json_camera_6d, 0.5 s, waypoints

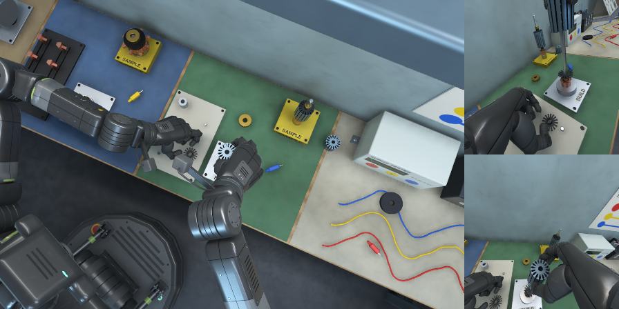R -7 1 806, -25 -13 96, 75 -66 11, 32, tips 15 22 124, 24 70 126, 7 68 125, -10 43 56, -22 42 51. L -122 -14 995, 20 43 88, -82 57 -9, 13, tips 17 -27 107, 18 -66 107, 6 -43 74, -10 -40 66, -21 -39 60. Camera 1800, 0 -16 -99
{"right": {"position": [-0.007, 0.001, 0.806], "rotation": [-0.616, -0.744, -0.257, 0.748, -0.656, 0.105], "gripper": 0.032, "thumb": [0.015, 0.022, 0.124], "index": [0.024, 0.070, 0.126], "middle": [0.007, 0.068, 0.125], "ring": [-0.010, 0.043, 0.056], "little": [-0.022, 0.042, 0.051]}, "left": {"position": [-0.122, -0.014, 0.995], "rotation": [0.539, 0.704, -0.462, -0.818, 0.568, -0.090], "gripper": 0.013, "thumb": [0.017, -0.027, 0.107], "index": [0.018, -0.066, 0.107], "middle": [0.006, -0.043, 0.074], "ring": [-0.010, -0.040, 0.066], "little": [-0.021, -0.039, 0.060]}}

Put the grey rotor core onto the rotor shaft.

{"right": {"position": [-0.007, 0.012, 0.883], "rotation": [-0.608, -0.750, -0.261, 0.753, -0.649, 0.111], "gripper": 0.017, "thumb": [0.018, 0.048, 0.117], "index": [0.022, 0.055, 0.122], "middle": [0.006, 0.057, 0.121], "ring": [-0.010, 0.043, 0.056], "little": [-0.021, 0.042, 0.051]}, "left": {"position": [-0.121, -0.013, 0.995], "rotation": [0.539, 0.705, -0.461, -0.818, 0.568, -0.090], "gripper": 0.013, "thumb": [0.017, -0.026, 0.107], "index": [0.017, -0.066, 0.107], "middle": [0.006, -0.043, 0.074], "ring": [-0.010, -0.040, 0.066], "little": [-0.021, -0.039, 0.059]}}
